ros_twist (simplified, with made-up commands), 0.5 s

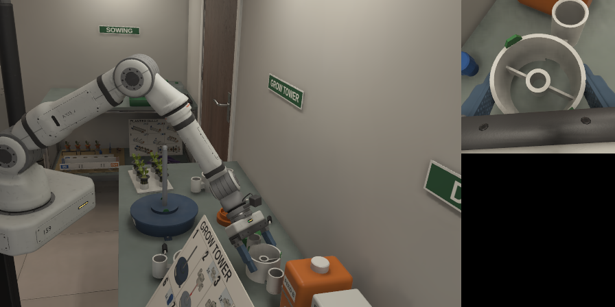R 755 79 875, 64 -31 -71, -44 -90 0, 87. Base. Camera 899 -809 1509, -26 90 -36, 95 30 6

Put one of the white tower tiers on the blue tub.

twist: {linear: {x: -0.155, y: 0.077, z: 0.152}, angular: {x: 0.00, y: 0.00, z: -0.03}}
gripper: {position: 0.078}
cmd_vel: {linear: {x: 0.000, y: 0.000}, angular: {z: 0.000}}
